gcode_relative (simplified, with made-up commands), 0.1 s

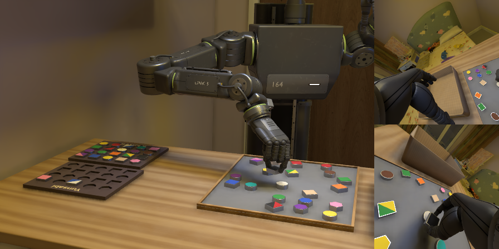R 533 -158 56, 1 0 -100, 83 56 1, 14, tips 12 20 105, 13 57 105, 6 38 56, -8 35 50, -18 34 45. L 510 56 373, 0 0 -100, -100 0 0, 81, tips 13 10 103, 18 -89 104, 3 -90 105, -11 -90 102, -24 -88 86. Base. Camera 1631 -426 415, -97 5 -23, 5 100 1

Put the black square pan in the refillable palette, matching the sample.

T1 G91 G1 X-5.3 Y-22.8 Z0.2 A-0.4 B-0.1 C-2.3 S0.0
